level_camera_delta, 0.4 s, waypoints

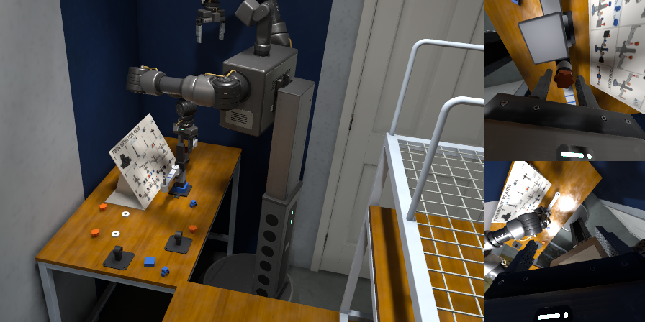R -98 532 1950, 0 100 0, 77 0 64, 110. L -188 1020 1834, 0 100 0, -80 0 60, 44. Base. Camera 2013, 4 50 86, 100 -7 0

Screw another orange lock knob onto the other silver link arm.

R500500500 L500500500500440500460 B500500500
